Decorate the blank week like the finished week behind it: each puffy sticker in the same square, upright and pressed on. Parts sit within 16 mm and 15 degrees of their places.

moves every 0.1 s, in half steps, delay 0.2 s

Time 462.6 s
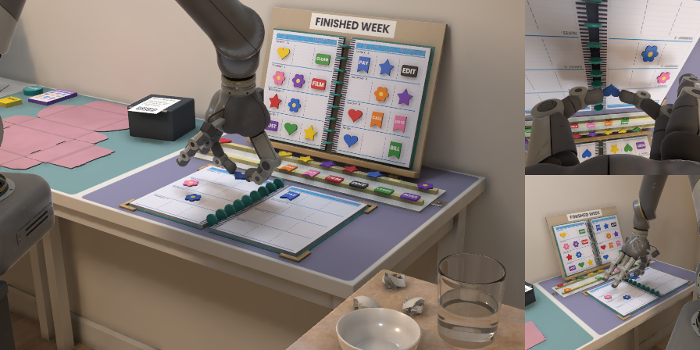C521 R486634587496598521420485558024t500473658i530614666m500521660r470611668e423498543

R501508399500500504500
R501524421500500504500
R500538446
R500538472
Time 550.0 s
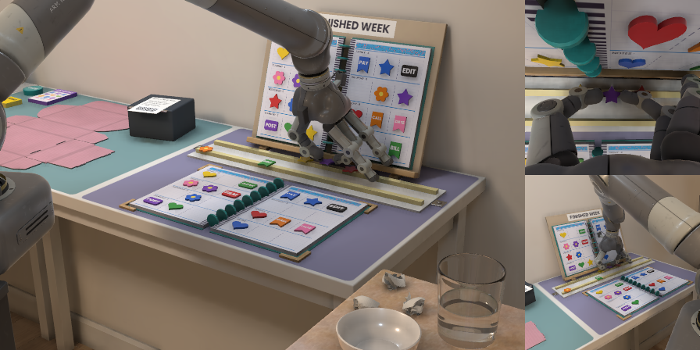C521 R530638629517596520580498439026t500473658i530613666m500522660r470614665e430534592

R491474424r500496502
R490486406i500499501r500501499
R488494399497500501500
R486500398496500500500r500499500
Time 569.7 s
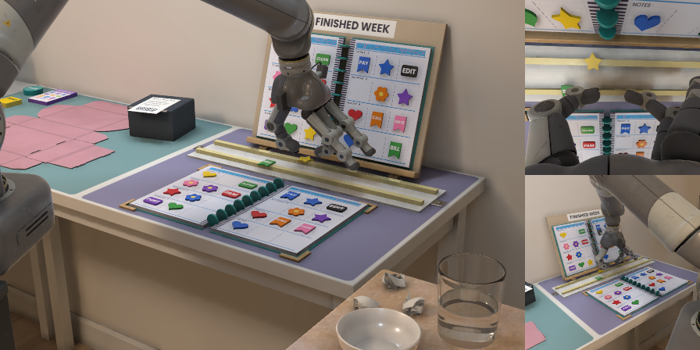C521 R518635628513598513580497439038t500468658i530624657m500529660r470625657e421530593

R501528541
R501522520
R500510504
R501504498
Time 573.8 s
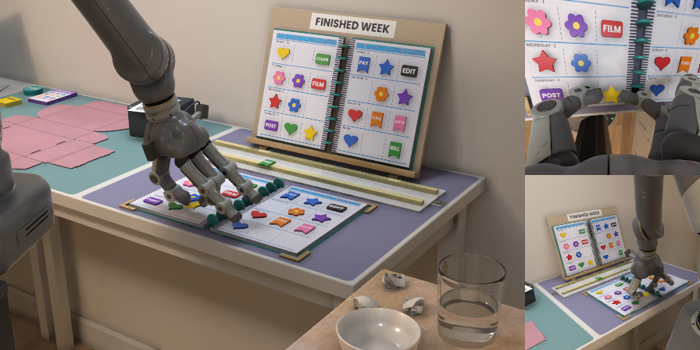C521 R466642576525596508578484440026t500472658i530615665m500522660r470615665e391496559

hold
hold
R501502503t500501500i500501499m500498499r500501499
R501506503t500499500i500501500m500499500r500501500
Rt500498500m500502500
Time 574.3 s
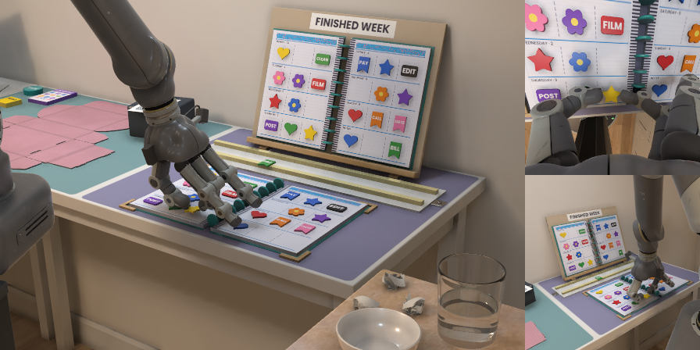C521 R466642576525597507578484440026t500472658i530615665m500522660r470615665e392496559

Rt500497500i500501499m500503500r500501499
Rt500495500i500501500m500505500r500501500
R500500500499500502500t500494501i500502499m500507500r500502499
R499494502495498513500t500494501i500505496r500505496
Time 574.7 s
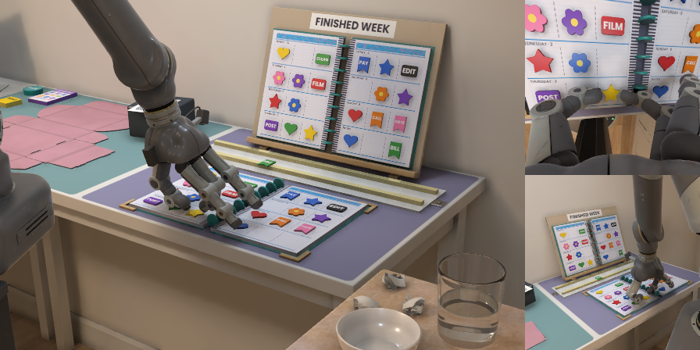C521 R467643576525597507578485440029t500471658i530615665m500524660r470615665e393496560

R495488507491498524500t500495501i500507494r500507494
R480496514488498530500t500499500
R465508518491498529500t500502500i500505496r500505495
R473520513495500519500
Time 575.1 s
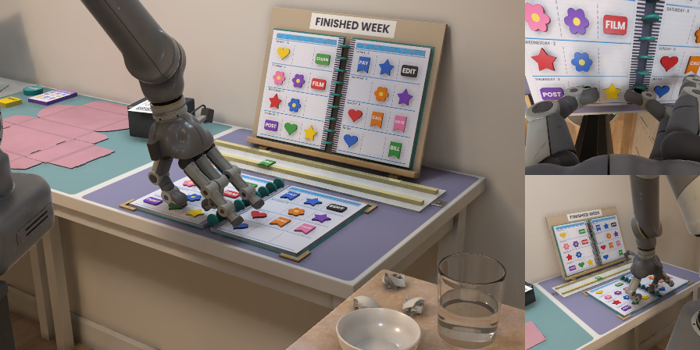C521 R465642577513599503580491441040t500466658i530621661m500530660r470621661e392499567

R490526505497500507500t500502500i500502498r500502498
R500518500
R501516498
Ri500503497
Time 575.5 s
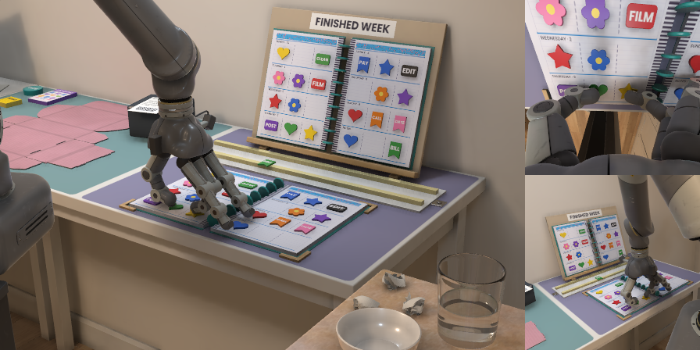C521 R460644579501600499581499442039t500468656i530623659m500530659r470624657e394502571

Rm500500502
R501510498t500503502i500502498m500497502
R504492501t500504502
R508470507m500496502
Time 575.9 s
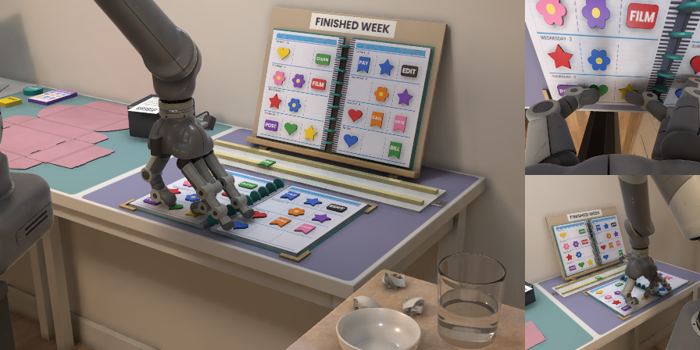C521 R460644579501600500581499442037t500468657i530622659m500529659r470625657e394502571

R523454530t500501500m500498499
R536452551t500506498i500500499m500490496r500495504
R550472569t500501499i500503497m500497499r500500501
R556490578t500505498i500501499m500491497r500495504
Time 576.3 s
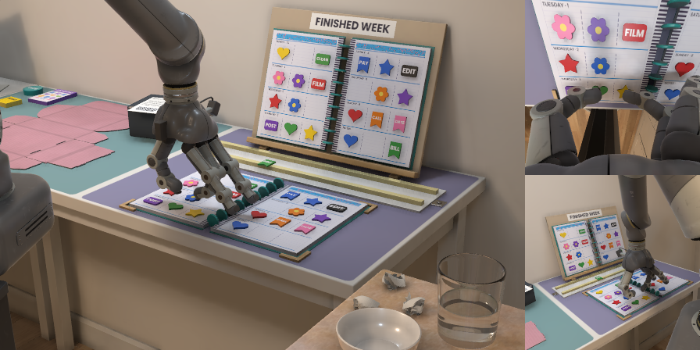C521 R465636585501600499581498442030t500471658i530621660m500525659r470624657e392501570

R557500578t500500501m500504502r500503498
R557500578i500503497e527546558
R557500578i500505496
R557500580
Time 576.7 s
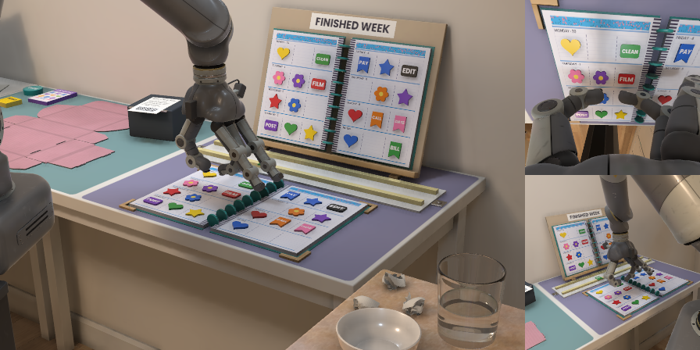C521 R479635605501600498581498442026t500474658i530618662m500524659r470625657e397511583

R559500579t500499500i500503497
R557500578503502499500i500505496
R554504575
R550510569
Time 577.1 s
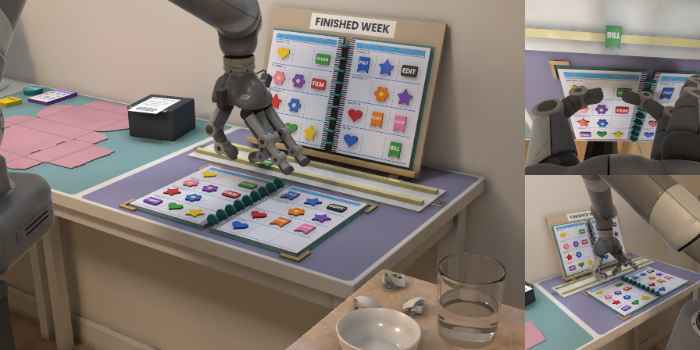C521 R491635623501600498581498441028t500473658i530620661m500525660r470625657e405522593

R538520551
R524528531i500503497
R512520513
R504510506
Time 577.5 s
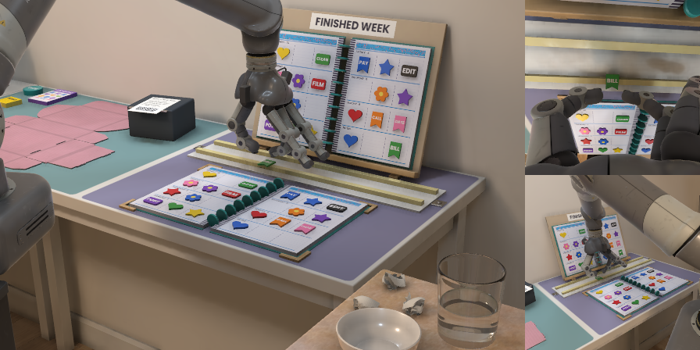C521 R498639632501600498581498441029t500473658i530623659m500525660r470624657e413532599

R500504500i500504497
hold
Ri500502498
hold
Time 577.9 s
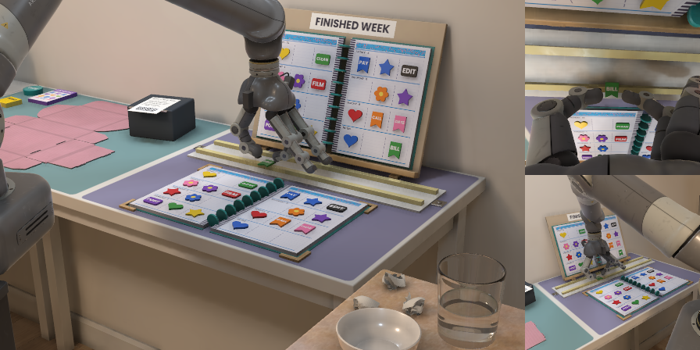C521 R498641633501600499581499441029t500473658i530624658m500525660r470624657e413533599

R500502500t500504500m500496500
R500510500t500505500
R502518501m500495500
R502514501t500504500m500495500
Rm500495500
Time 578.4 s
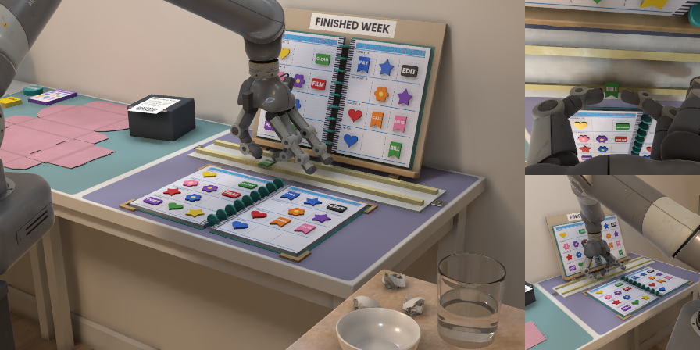C521 R498642633501600499581499441023t500476658i530625657m500522660r470624657e414534600

Rt500502500m500495500
Rt500498500m500495500
Rt500500499m500499499
Rt500501499i500495504m500498499r500497502
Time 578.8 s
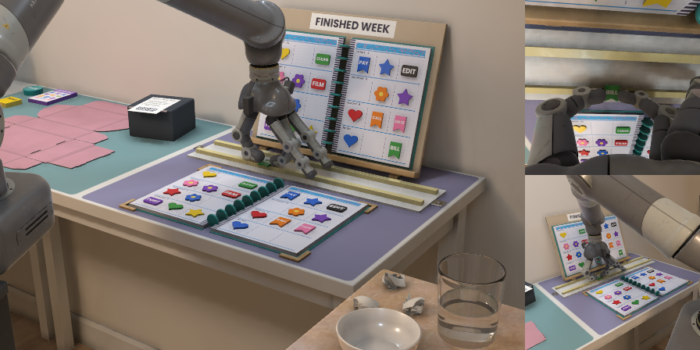C521 R498643633501600499581499441016t500478658i530625657m500518660r470624657e414534600

Rt500503499i500493506m500497498r500495504
Ri500493506m500497499r500495504
R500492500i500492506r500498501
R498482499r500501499
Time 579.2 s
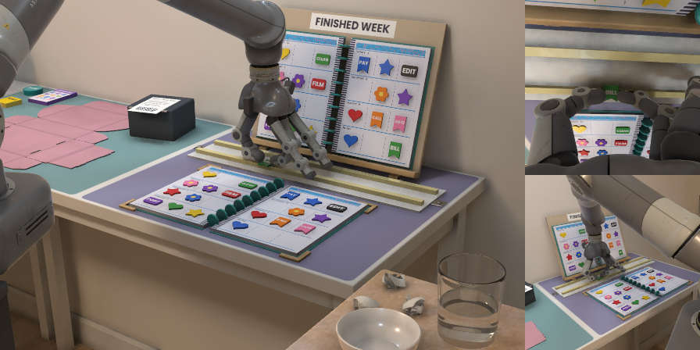C521 R499643633501600499581498441016t500477658i530620661m500517660r470618663e414534600

R500470494i500495503
R501462481i500496503
R504464452
R506472423
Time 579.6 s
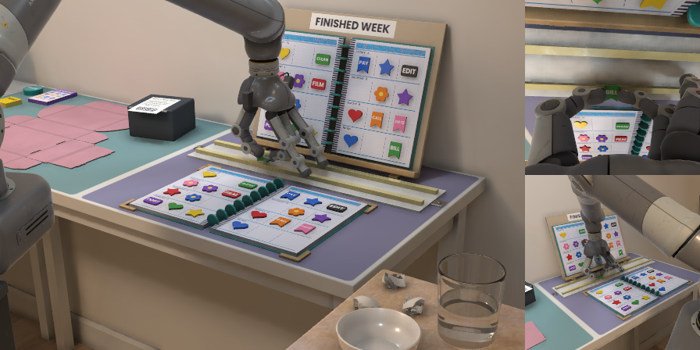C521 R499638632502600499581498441016t500478658i530613666m500517660r470613667e413530598

R507486404
R509496396498500499500e503468471
R510500392e505472472
R509500394e511472468
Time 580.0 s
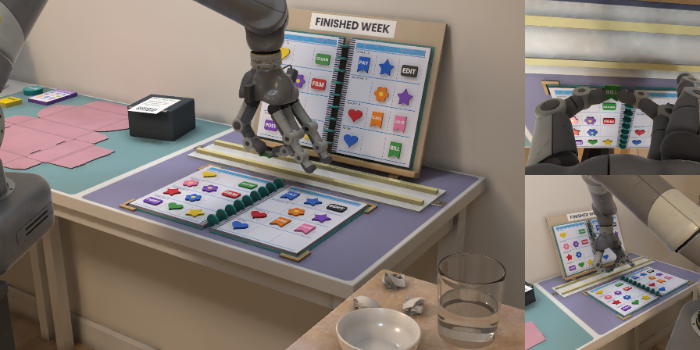C521 R500634615502600500581498441016t500478658i530611668m500517660r470613667e413522590

R509500394e516474465
R509500394e518476466
R509500394
R509500394
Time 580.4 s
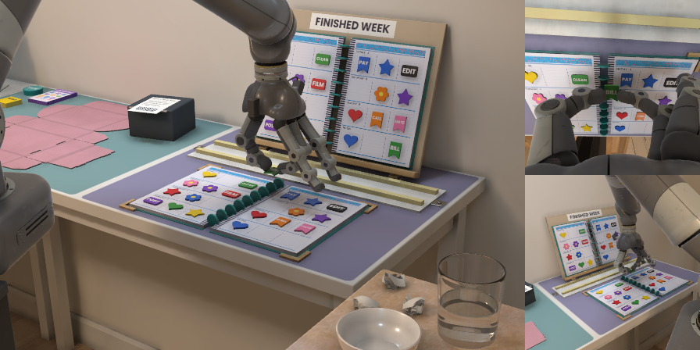C521 R503634591502600499581498441016t500478658i530611668m500517660r470613667e416515583

R507500393
R509500394
R509504394498500499500
R509512400
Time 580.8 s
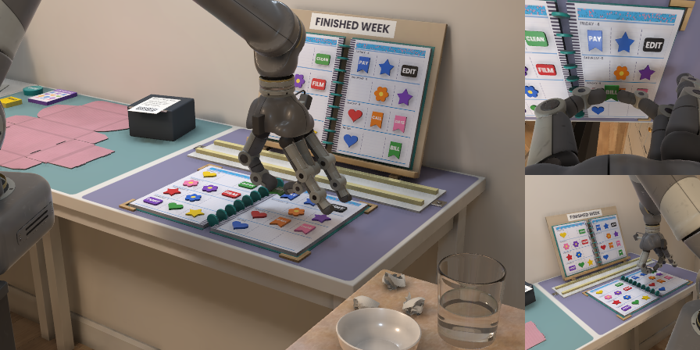C521 R505634567502600499581498441016t500478658i530611668m500517660r470613667e421511574

R506528425
R504542452
R501542477
R501528492
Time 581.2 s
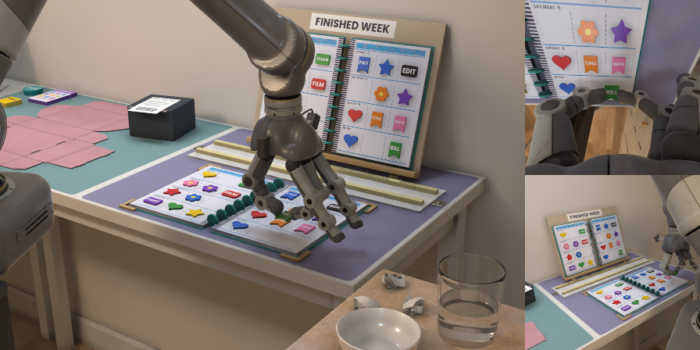C521 R507638548502600499581498441016t500478658i530611668m500517660r470613667e429511569

R501512498
hold
R499500502
R499500502
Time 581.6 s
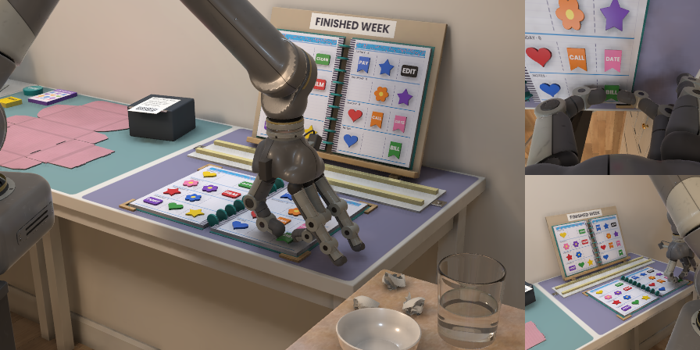C521 R507644546502600499581497441016t500478658i530611668m500517660r470613667e431513569

Rt500501500m500497499r500503498
R500504500m500499500r500501499
R500506500t500499500m500501500r500501500
Rt500498500m500503500
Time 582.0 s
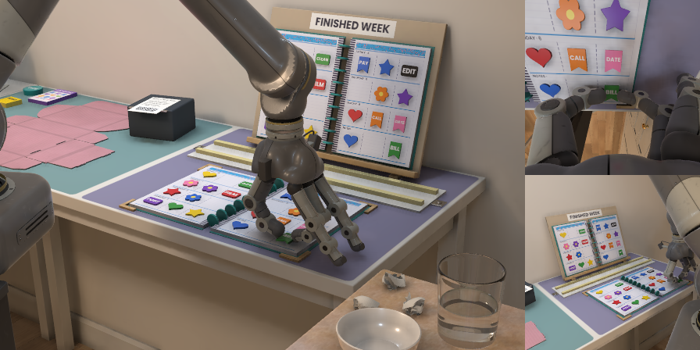C521 R507644546502600499581497441016t500478658i530611668m500517660r470613666e431513569

Rt500496500m500504500r500501499
Rt500495500i500506496m500507500r500506496
R500498500i500510493r500508494
R501488498497500497500i500511492r500509493
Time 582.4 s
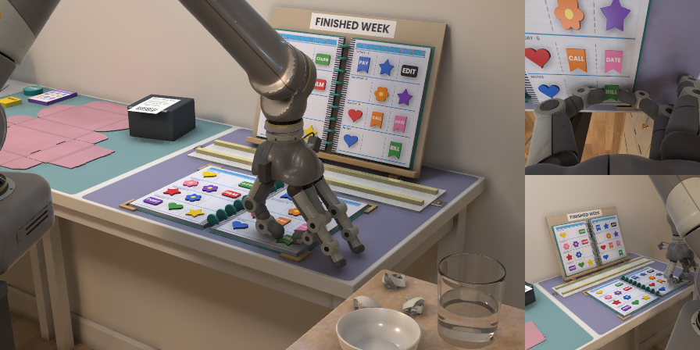C521 R507645546502600498581497441021t500475658i530611668m500520660r470613666e431513569

R504480495496500494500i500508493r500507494
R516486487495500491500
R526500478495500491500i500504496r500503497
R520514482495500496500
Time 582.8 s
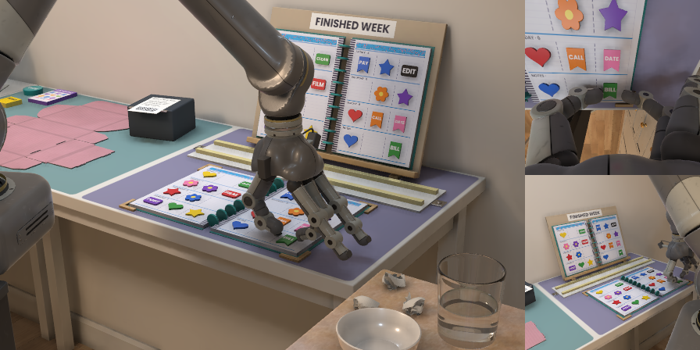C521 R508642545506600497581493441029t500473658i530621661m500525660r470622659e429512570

R507522494i500505496r500503497
R500516500r500504496
R500512500i500505496
Ri500502498
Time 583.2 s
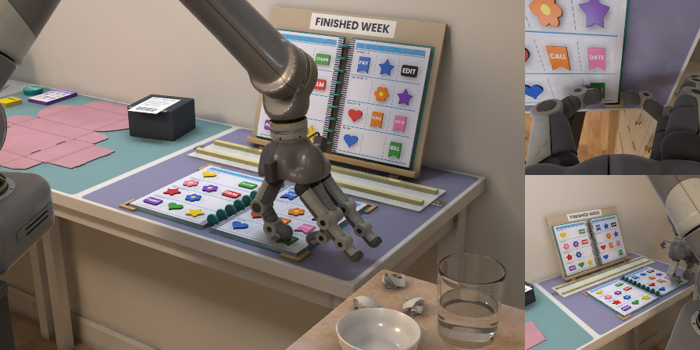C521 R511644542508599494581490442028t500473656i530622660m500525660r470622660e432514570

Rt500499503
R503506499t500494504i500501499m500505500r500503497
R503488499t500485507m500513505
R500466500t500476513m500515509
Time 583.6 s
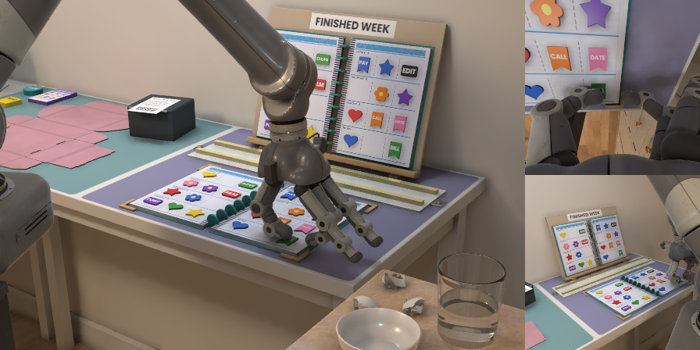C521 R511644543508600494581490442028t500474656i530623659m500525660r470622660e432514570

R499438504500500500500t500482510
R497418503501500503500t500494504r500503497e462472487
R499410504503500503500t500502500e463470484
R499410508504500506500e466470478
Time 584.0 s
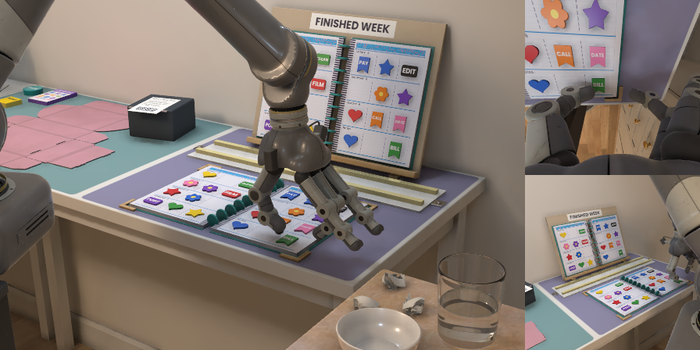C521 R511634543508600494581490442063t500454667i530623658m500540669r470621660e425509568

R497410514504500506500r500503497e468474477
R493412519504500506500
R487420534502500505500
R483432549502500505500r500503497
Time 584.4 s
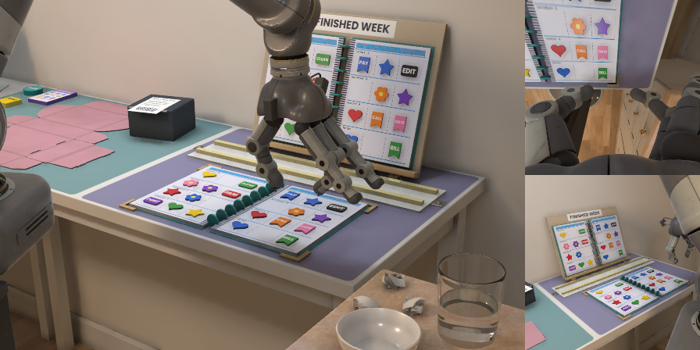C521 R510612546505600498581495441060t500457667i530623658m500541669r470619662e418503563

R478460567502500507500
R475486576502500505500r500503497
R477498569503500503500r500503497
R480500550
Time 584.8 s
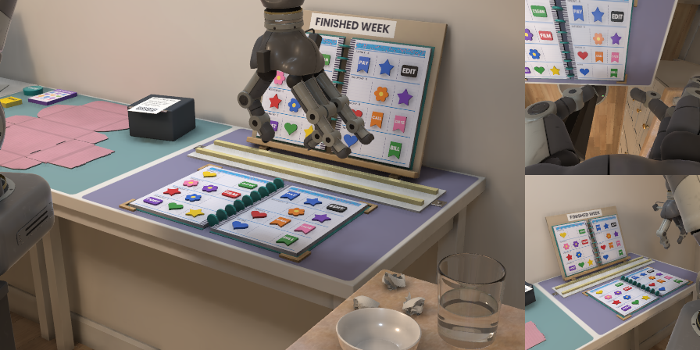C521 R505602559502600499581498441059t500458667i530623658m500541669r470617663e411500562

R488500530
R493502517
Rr500506495
hold
